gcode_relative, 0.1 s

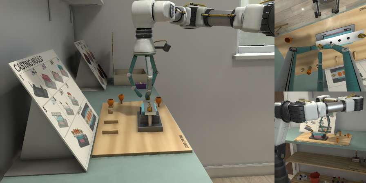R 518 -167 94, 0 0 -100, 65 76 0, 22, tips 0 -17 199, 16 9 200, -15 9 200. Base. Camera 473 851 334, 7 -97 -22, -100 -7 -2

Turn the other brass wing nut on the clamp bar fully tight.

G91 G1 X0.0 Y0.0 Z0.0 A0.0 B0.0 C0.0 S22.9
M100 (index) -0.9 -0.1 -0.1
